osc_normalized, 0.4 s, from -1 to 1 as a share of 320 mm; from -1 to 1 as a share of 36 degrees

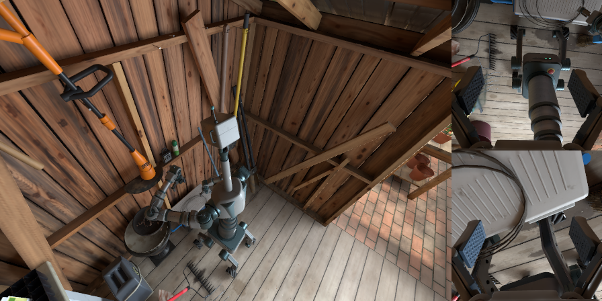R 416 -181 382, 1 0 -100, -48 -88 -1, 96. L 439 108 903, -1 0 -100, 0 -100 0, 96. Base. Camera -278 591 2241, 36 -57 -74, -81 -58 6

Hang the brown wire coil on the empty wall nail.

[-0.001, 0.005, -0.035, 0.000, 0.000, 0.000, -0.56, 0.000, 0.000, 0.000, 0.000, 0.000, 0.000, -1.00, 0.000, 0.000, 0.000]
